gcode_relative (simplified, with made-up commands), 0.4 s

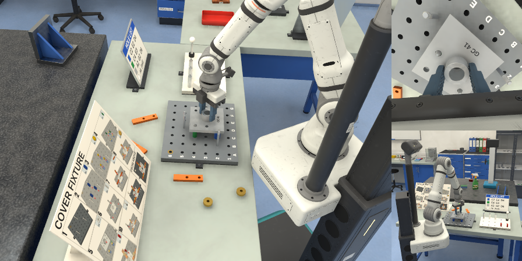R 342 279 944, 0 0 -100, -96 -28 0, 40. Base. Camera -497 772 1816, 63 -34 -70, -44 -90 4

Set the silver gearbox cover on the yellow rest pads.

G91 G1 X-0.8 Y-0.3 Z-1.9 A0.0 B0.0 C0.0 S54.8
